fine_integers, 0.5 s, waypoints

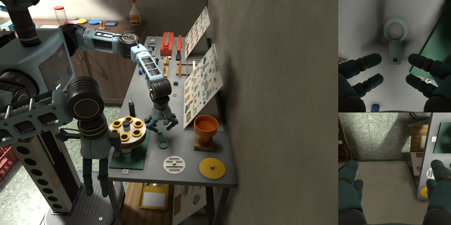R 404 -401 1147, 0 0 -100, 0 100 0, 112, tips 19 -66 131, 19 66 131, -19 66 131, -19 -66 131. L 510 -15 918, -1 0 -100, -95 -32 1, 35, tips 19 26 110, 19 -25 110, -19 -25 110, -19 26 110. Base. Camera 588 -749 1631, -5 77 -64, 100 6 0
40398,-40084,114725,43,31412,3,11170,1858,-6591,13113,1857,6580,13117,-1857,6579,13117,-1857,-6577,13118,50987,-1516,91835,25524,-18313,-133,3482,1858,2567,10993,1857,-2535,11004,-1857,-2531,11003,-1857,2564,11035,0,0,0

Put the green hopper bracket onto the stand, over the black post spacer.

40356,-40076,114733,43,31416,10,11170,1859,-6583,13117,1857,6567,13123,-1857,6567,13123,-1857,-6567,13123,50822,-1424,85113,25593,-18209,48,3497,1858,2658,11004,1857,-2640,11079,-1857,-2640,11077,-1857,2576,11006,-3,2,2
